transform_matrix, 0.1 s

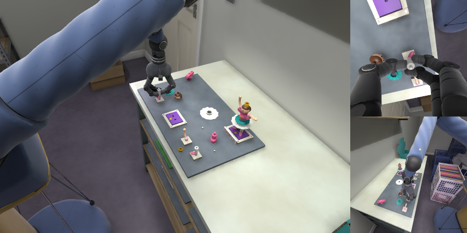R 711 46 57, -1 1 -100, -86 50 1, 0, tips 0 -12 158, 15 15 161, -15 1 156. Camera 252 -729 764, 42 59 -69, 82 -57 1
matrix: -0.505 -0.863 -0.006 0.711 -0.863 0.505 0.006 0.046 -0.002 0.008 -1.000 0.057; gripper: 0.000; thumb: 0.000 -0.012 0.158; index: 0.015 0.015 0.161; middle: -0.015 0.001 0.156

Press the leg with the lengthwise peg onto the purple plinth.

matrix: -0.509 -0.861 -0.012 0.709 -0.861 0.509 0.004 0.017 0.002 0.012 -1.000 0.073; thumb: 0.000 -0.001 0.151; index: 0.015 -0.002 0.152; middle: -0.015 -0.002 0.154
